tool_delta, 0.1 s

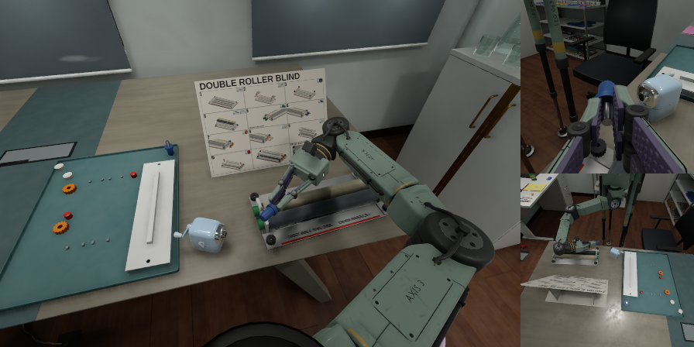R 44 460 373, -65 28 -71, -74 0 68, 11. Base. Head 2 45. Camera 1343, 0 70 71, 100 0 0

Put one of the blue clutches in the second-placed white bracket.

R500500500500500500489 B503500496 E501500
